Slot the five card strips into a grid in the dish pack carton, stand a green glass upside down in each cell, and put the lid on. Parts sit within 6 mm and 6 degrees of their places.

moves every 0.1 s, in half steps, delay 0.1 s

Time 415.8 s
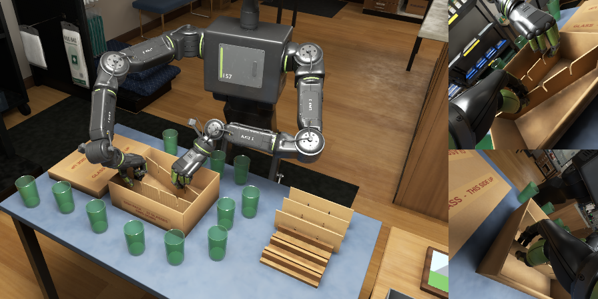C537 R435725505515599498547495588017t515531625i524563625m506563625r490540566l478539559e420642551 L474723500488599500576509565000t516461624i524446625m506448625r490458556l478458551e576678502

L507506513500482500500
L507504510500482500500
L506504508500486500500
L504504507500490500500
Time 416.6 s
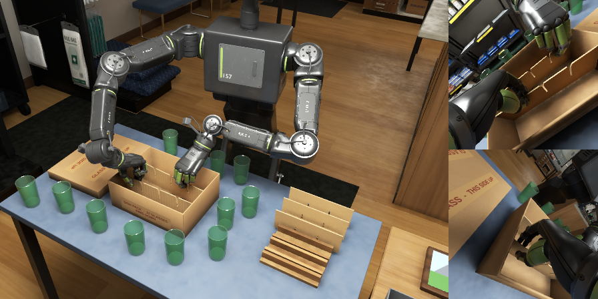C537 R435725505515599498547495588017t515531625i524563625m506563625r490540566l478539559e420642551 L476724502487599498560509579000t516461624i524446625m506448625r490458556l478458551e573682505

L504502507499494499500t500487495r500499500
hold
hold
hold
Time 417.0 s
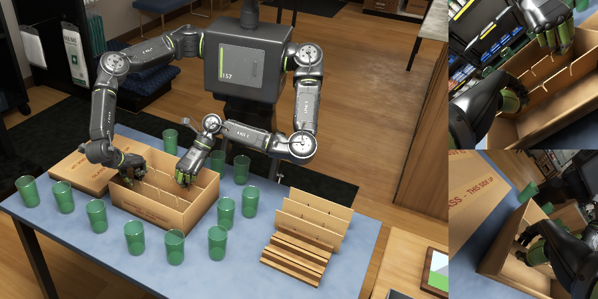C537 R435725505515599498547495588017t515531625i524563625m506563625r490540566l478539559e420642551 L476724503488599497557509582000t515460624i524446625m506448625r490457556l478458551e572683506

hold
L503504503
L503506503499498501500
L503508503
L503506503500498500500
hold
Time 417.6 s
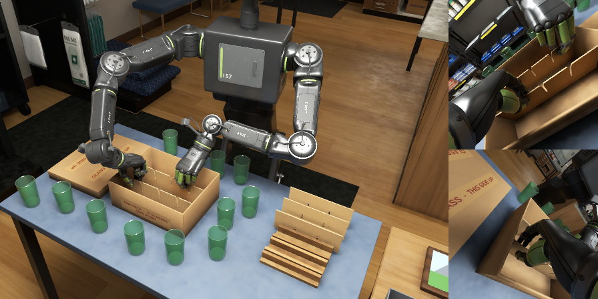C537 R436725505515599498547495588017t515531625i524563625m506563625r490540566l478539559e420642551 L476726503488599496556510582000t515460624i524446625m506448625r490457556l478458551e572684506

Lt500491497i499504499m500505498
Lt500497499i500502499m500502499
Lt500501500i500499500m500499500
Lt500503500i500497500m500497500
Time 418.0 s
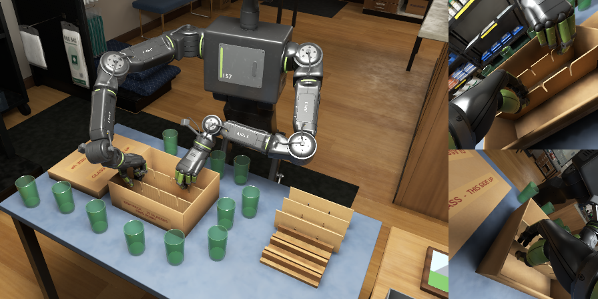C537 R435725505515599498547495588017t515531625i524563625m506563625r490540566l478539559e420642551 L476726503488599497556510583000t515461624i524446625m507448626r490457556l478458551e572684506

hold
hold
Li500501500m500497500r500501502l500501502
Li500500501r500501504l500501503
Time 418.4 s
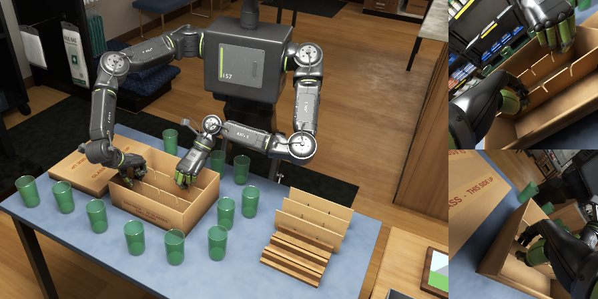C537 R436725505515599498547495588017t515531625i524563625m506563625r490540566l478539559e420642551 L476726503488599497556510583005t515464624i524443625m507445626r490457556l478458551e572684506

Ll501502506
Li500499500r500501507l500501504
Lr500501505
L502498504r500501505l500500502
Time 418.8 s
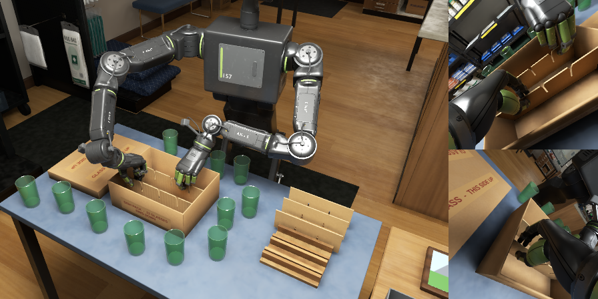C537 R435725505515599498547495588017t515531625i524563625m506563625r490540566l478539559e420642551 L476726503488599497556510583006t515464624i524443626m507442626r490459561l478460556e572684506

L502494504
L503494503
L503494503l500500501
L503494503
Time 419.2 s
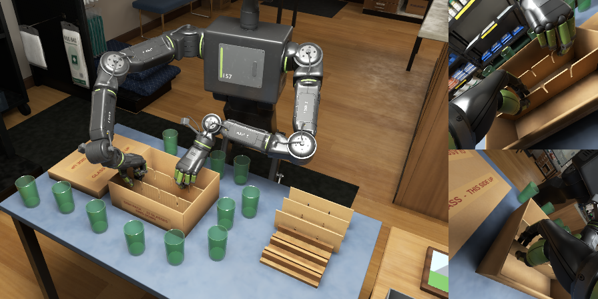C537 R435725505515599498547495588017t515531625i524563625m506563625r490540566l478539559e420642551 L476725503488599497556510583006t515464624i524443625m507442626r490460566l478460558e571684506

Ll501501502
L502496504
L503496503
L503496503
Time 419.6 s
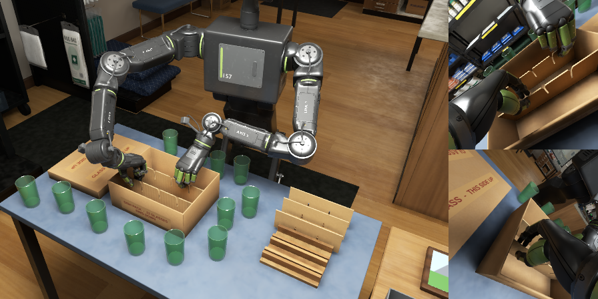C537 R436725505515599498547495588017t515531625i524563625m506563625r490540566l478539559e420642551 L476723503488599497556510583006t515464624i524443625m507442626r490460566l479461560e571683506

L504498504
hold
L503500503
hold
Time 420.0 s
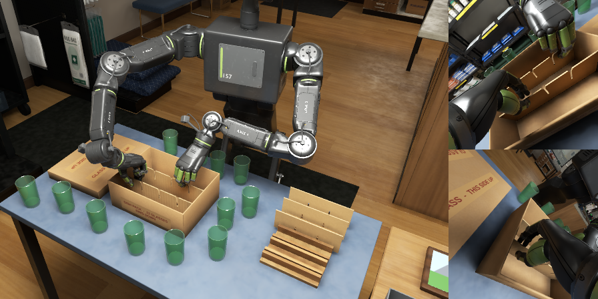C537 R436725505515599498547495588017t515531625i524563625m506563625r490540566l478539559e420642551 L476722503488599497556510582006t515464624i524443625m507442626r490460566l479461560e571683506

hold
hold
hold
hold
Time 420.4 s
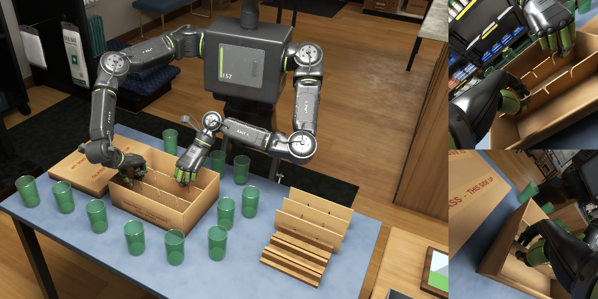C537 R435725505515599498547495588017t515531625i524563625m506563625r490540566l478539559e420642551 L476722503488599497556510583006t515464624i524443625m507442626r490460566l479461560e571683506

L504504504
hold
L503502503
hold
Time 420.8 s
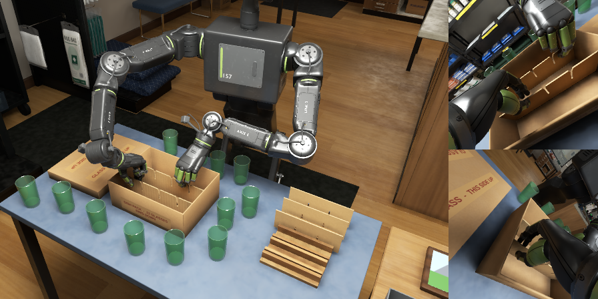C537 R436725505515599498547495588017t515531625i524563625m506563625r490540566l478539559e420642551 L476723503488599497556510583006t515464624i524443625m507442626r490460566l479461560e571683506

hold
hold
hold
hold
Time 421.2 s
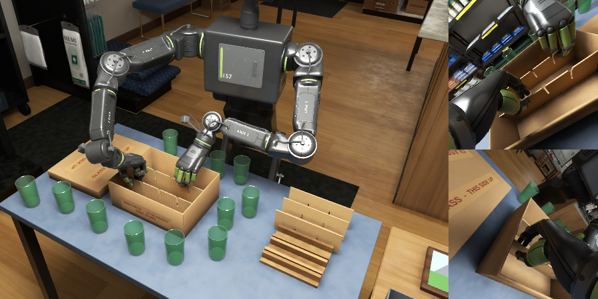C537 R435725505515599498547495588017t515531625i524563625m506563625r490540566l478539559e420642551 L476723503488599497556510583006t515464624i524443625m507442626r490460566l479461560e571683506

hold
hold
hold
hold
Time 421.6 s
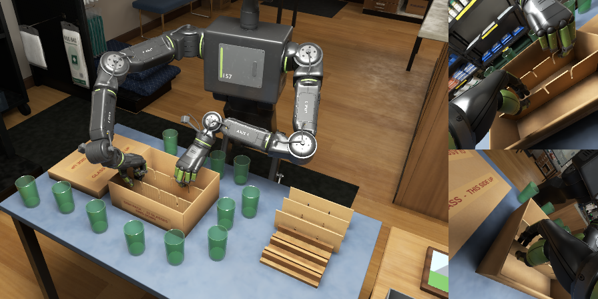C537 R436725505515599498547495588017t515531625i524563625m506563625r490540566l478539559e420642551 L476723503488599497556510583006t515464624i524443625m507442626r490460566l479461560e571683506

hold
hold
hold
hold
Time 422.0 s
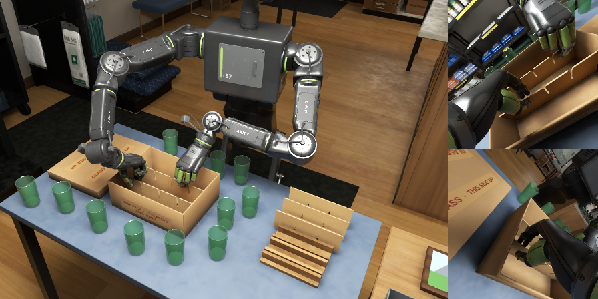C537 R436725505515599498547495588017t515531625i524563625m506563625r490540566l478539559e420642551 L476723503488599497556510583006t515464624i524443625m507442626r490460566l479461560e571683506

hold
hold
Rt500499500i500501500m500501500
Rt500487500i500512500m500513500
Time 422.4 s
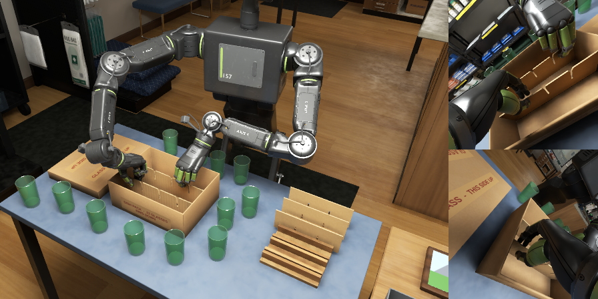C537 R436725505515599498547495588017t515531625i524563625m506563625r490540566l478539559e420642551 L476723503488599497556510583006t515464624i524443625m507442626r490460566l479461560e571683506

Rt500484500i500516500m500516500
hold
hold
hold
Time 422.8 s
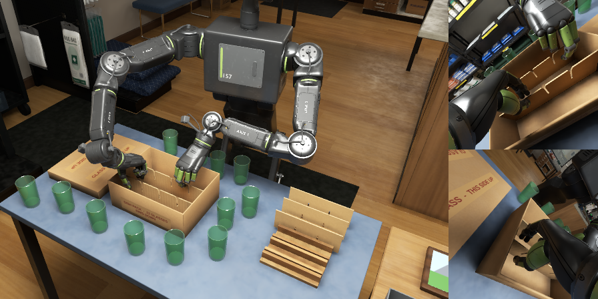C537 R436725505515599498547495588045t515517625i524577625m506577625r490540566l478539559e420642551 L476723503488599497556510583006t515464624i524443625m507442626r490460566l479461560e571683506

hold
hold
hold
hold
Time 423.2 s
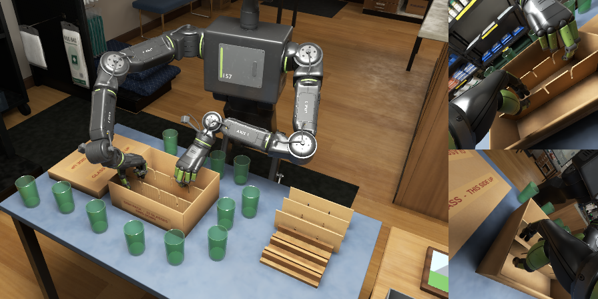C537 R436725505515599498547495588049t515515625i524579625m506579625r490540566l478539559e420642551 L476723503488599497556510583006t515464624i524443625m507442626r490460566l479461560e571683506

hold
hold
hold
hold
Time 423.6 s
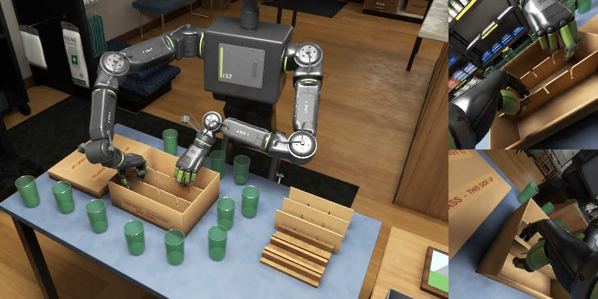C537 R436725505515599498547495588049t515515625i524579625m506579625r490540566l478539559e420642551 L476723503488599497556510583006t515464624i524443625m507442626r490460566l479461560e571683506

R503500508
R505498510
R505498510
R505500510
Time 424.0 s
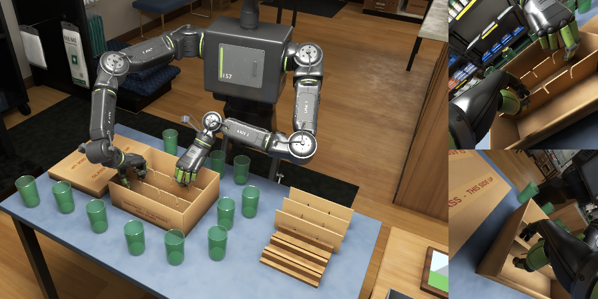C537 R436725505515599498547495588049t515515625i524579625m506579625r490540566l478539559e419642552 L476723503488599497556510583006t515464624i524443625m507442626r490460566l479461560e571683506

R506500511
R506498511
R505498510
R503500511
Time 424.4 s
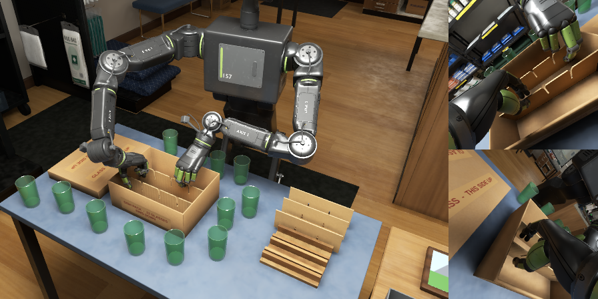C537 R436725506514599498547495588049t515515625i524579625m506579625r490540566l478539559e419641552 L476723503488599497556510583006t515464624i524443625m507442626r490460566l479461560e571683506

R503500511
R505500510
R505500510
R506498511
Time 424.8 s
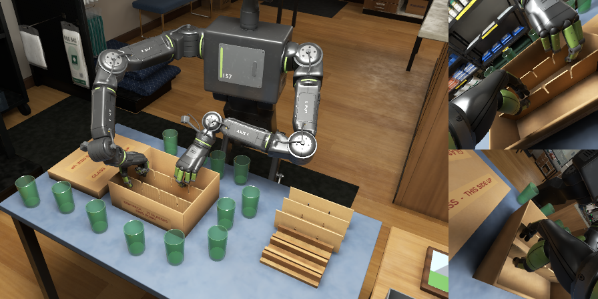C537 R437725507514599498547495588049t515515625i524579625m506579625r490540566l478539559e418641553 L476723503488599497556510583006t515464624i524443625m507442626r490460566l479461560e571683506

R506498511
R505500510
R505500510
hold
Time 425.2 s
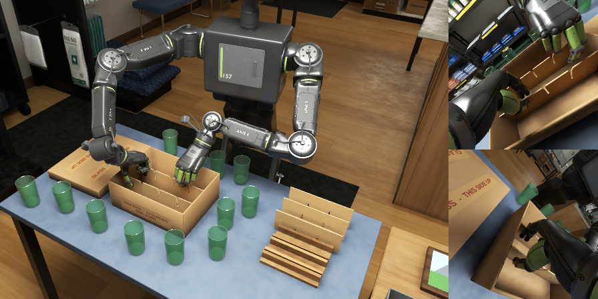C537 R437725508514599498547495588049t515515625i524579625m506579625r490540566l478539559e417641554 L476723503488599497556510583006t515464624i524443625m507442626r490460566l479461560e571683506

R504500507
hold
hold
hold
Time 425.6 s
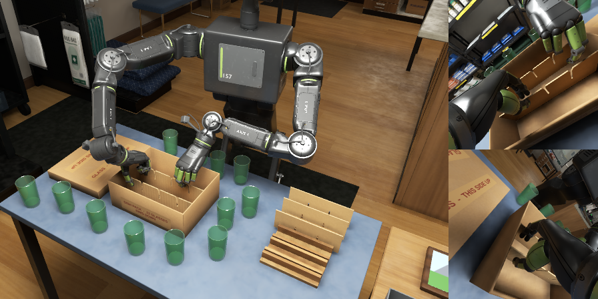C537 R438725509514599498547495588049t515515625i524579625m506579625r490540566l478539559e417640554 L476723503488599497556510583006t515464624i524443625m507442626r490460566l479461560e571683506

L503500503
L503496503
L503494503
L503492503
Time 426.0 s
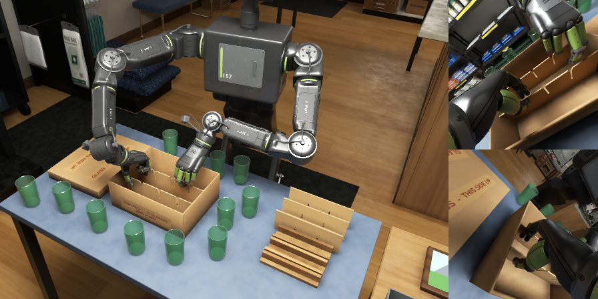C537 R438725509514599498547495588049t515515625i524579625m506579625r490540566l478539559e417640554 L476722503488599497556510583006t515464624i524443625m507442626r490460566l479461560e571683505

L502488504
L502482504e495484490
L503476503e497480489
L503472503e497482489
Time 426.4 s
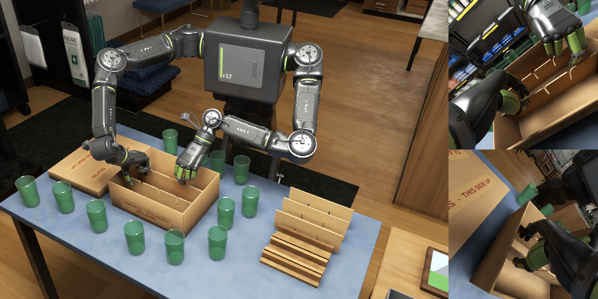C537 R438725509514599498547495588049t515515625i524579625m506579625r490540566l478539559e417641554 L476719503488599497556510583006t515464624i524443625m507442626r490460566l479461560e571681505

L506458503e495478487
L514448497t500506500i500494500m500494500
L550462482t500507500i500493500m500493500
L588482465500498497500
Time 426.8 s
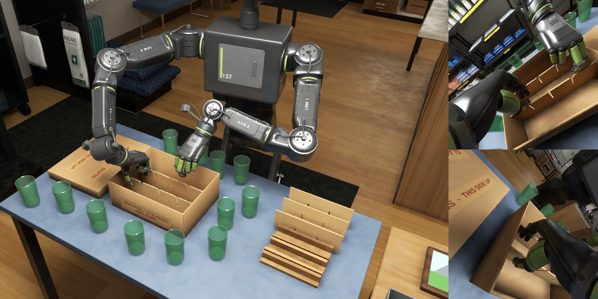C537 R437725509514599498547495588049t515515625i524579625m506579625r490540566l478539559e417641554 L477710502488599496556510582008t515465624i524442625m507441625r490460566l479461560e571677502

L613494456501496496500e613480491
L623500451e622474502
L623502451500498497500e628472514
L622502450500498494500e621468524
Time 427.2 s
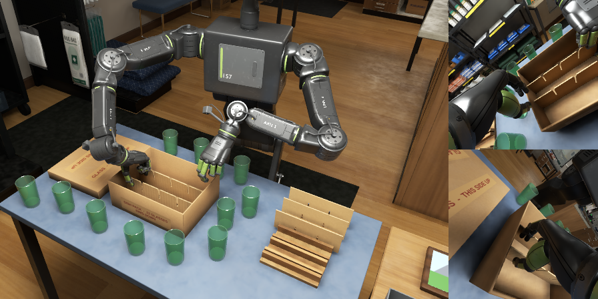C537 R438725509514599498547495588049t515515625i524579625m506579625r490540566l478539559e417641554 L503707491490599496554509584020t515470624i524436625m507436626r490460566l479461560e602671502

L622502450500496494500e613464532
L622502450e607460541
L623502449501496496500e595458546
L623500449500496494500e581460549
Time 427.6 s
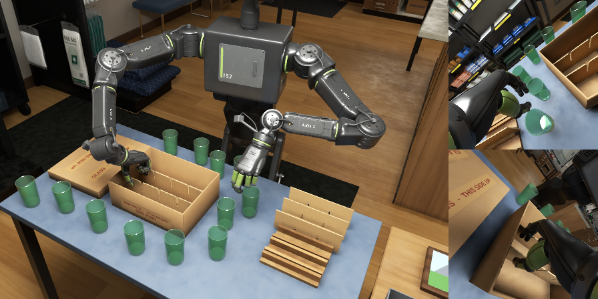C537 R438725509514599498547495588049t515515625i524579625m506579625r490540566l478539559e417641554 L530708479492600496553507585020t515470624i524436625m507436626r490460566l479461560e628662512

L625502450e569460552
L625504450500496497500e556460548
L622508450501496496500
L616514453501496496500
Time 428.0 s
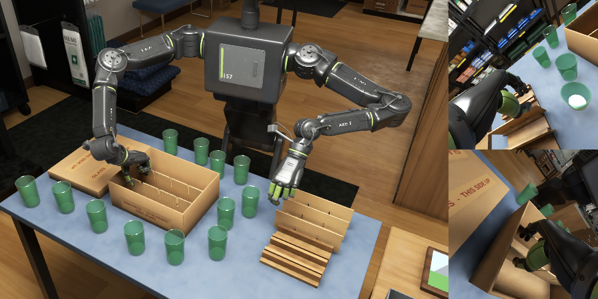C537 R438725509514599498547495588049t515515625i524579625m506579625r490540566l478539559e417641554 L557708467495600496551505586020t515470624i524436625m507435626r490460566l479461560e645651526

L597526462
L570536473497498497500
L538526486
hold
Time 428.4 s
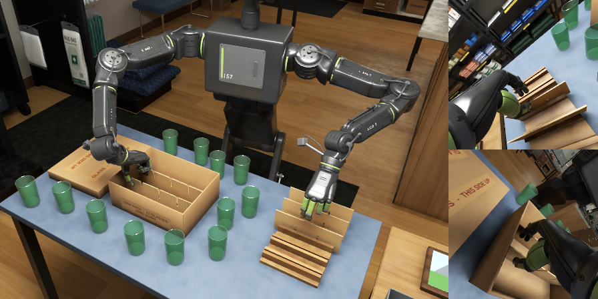C537 R438725509514599498547495588049t515515625i524579625m506579625r490540566l478539559e417641554 L575713459497600496549505587020t515470624i524436625m507435626r490460566l479461560e649648532

L499502504
hold
L497502506501500499500
L494510503503500497500
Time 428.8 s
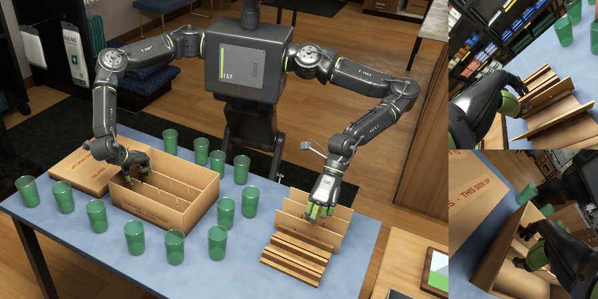C537 R438725509514599498547495588049t515515625i524579625m506579625r490540566l478539559e417641554 L576714458498600496549505587020t515470624i524436625m507435626r490460566l479461560e649648533

L489520500503500497500t500495500i500505500m500506500
L490532502504500498500
L493540502i500505500m500506500
L496538504t500496500i500505500m500506500
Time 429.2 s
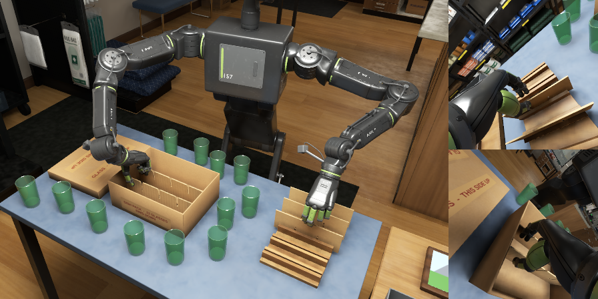C537 R438725509514599498547495588049t515515625i524579625m506579625r490540566l478539559e417641554 L574718458499600499549502587013t515467624i524439625m507440626r490460566l479461560e647651530

L499528504t500496500i500505500m500506500
L500514506i500505500m500506500
Lt499496500i500506500m500505499
Lt500499500i500504500m500502499
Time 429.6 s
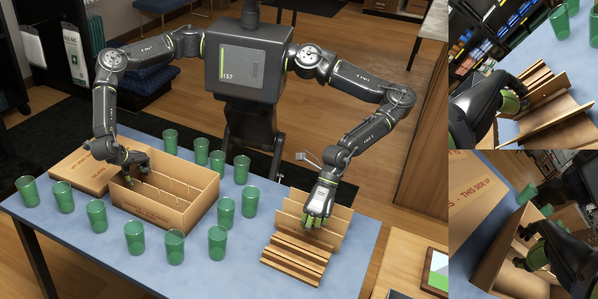C537 R438725509514599498547495588049t515515625i524579625m506579625r490540566l478539559e417641554 L574724458499600499549501587002t515463624i524446626m507447626r490460566l479461560e646653529

L500502503t500495498i499502498m499503498r500500499l500500499
L500500503t501490496i499503497m499504497r500500497l500500498
L500496503t501487495i498504498m499506497l501500497
L500476503r500500497
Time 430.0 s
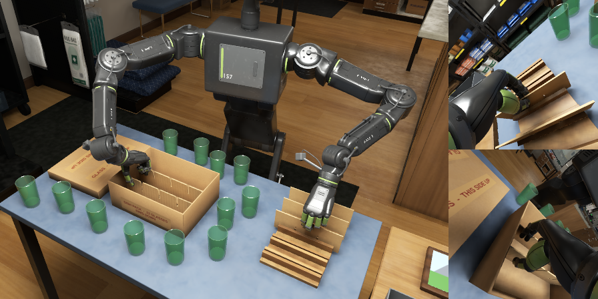C537 R438725509514599498547495588049t515515625i524579625m506579625r490540566l478539559e417641554 L574724458499600499549501587000t515461624i524447625m506448625r490460564l479461558e646653529

L500454503r500500497l501500497
L499426504t501490497i499505498
R499500507 L497404506r500500497l500500498
L494392506r499500497l500500498
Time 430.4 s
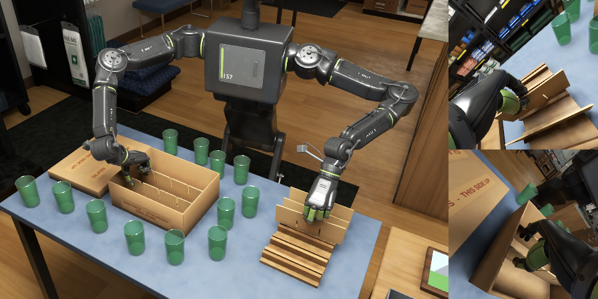C537 R438725509514599498547495588049t515515625i524579625m506579625r490540566l478539559e417641554 L574714458499600499549501587000t515461624i523447625m506448625r491460561l480461555e648650530

L483396509500506500500
L451430520500520500500r500499497l500499498e469500451
L415468532500532500500e454514435
L393492537500540500500
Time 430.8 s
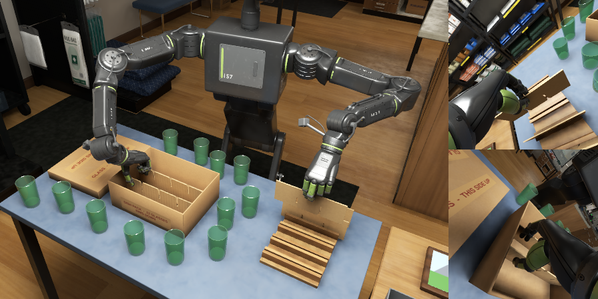C537 R438725509514599498547495588049t515515625i524579625m506579625r490540566l478539559e417641554 L566693461499600499558502582000t515461624i523447625m506448625r490460558l479460553e646646527

L384504541501544501500t501489496r499499499l500499499
L381508544500546503500
L381506544499546501500
L381506544499544501500r500498499l500499499
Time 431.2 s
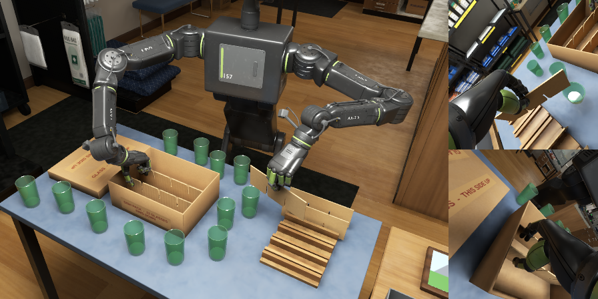C537 R438725508514599498547495588049t515515625i524579625m506579625r490540566l478539559e417641554 L541693470498600499582502558000t515461624i523447625m506448625r490459557l478459552e633652513

L381506544500544503500
L382506543500546503500e389520436
L382506543499546501500
L384506544499544501500
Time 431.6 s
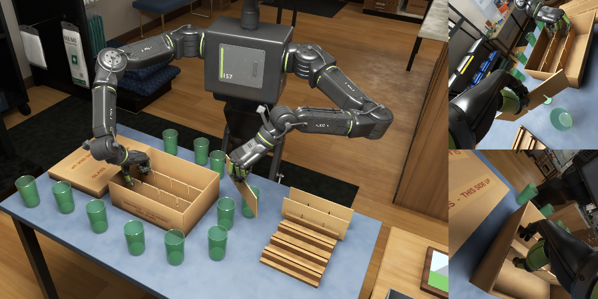C537 R438725509514599498547495588049t515515625i524579625m506579625r490540566l478539559e417640554 L515694479497600500597503526000t515461624i523447625m506448625r490457556l478458551e612656501

L382508546500544503500
L382506546500546503500
L388504543500544503500
L410504536500534503500
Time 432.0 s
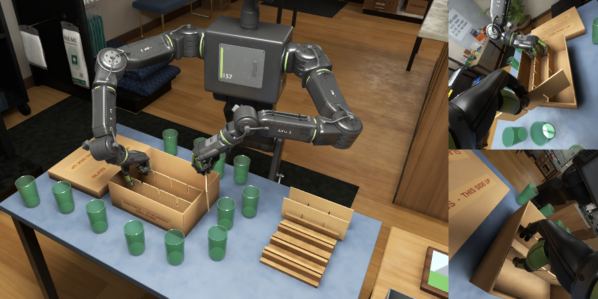C537 R438725509514599498547495588049t515515625i524579625m506579625r490540566l478539559e417640554 L488695488497600501600503491000t515461624i523447625m506448625r490457556l478458551e587659495

L438504527499524501500e415502499
L472502515499512501500
hold
L506500503
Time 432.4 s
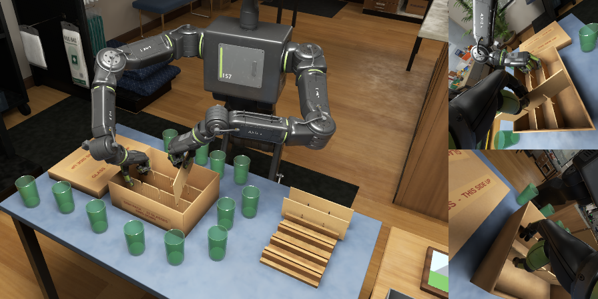C537 R437725509514599498547495588049t515515625i524579625m506579625r490540566l478539559e417640554 L476696492496600501597504476000t515461624i523447625m506448625r490457556l478458551e577658494

hold
hold
L502500504500502503500
hold
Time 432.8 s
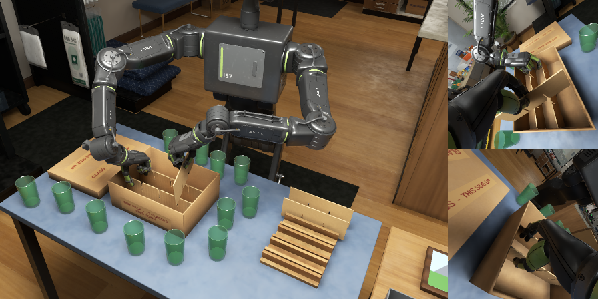C537 R438725509514599498547495588049t515515625i524579625m506579625r490540566l478539559e417640554 L477696492495600501597505476000t515461624i523447625m506448625r490457556l478458551e578659495

L503502503499502504500
L502504504499504507500
L503506506502504507500
L503506506502502507500
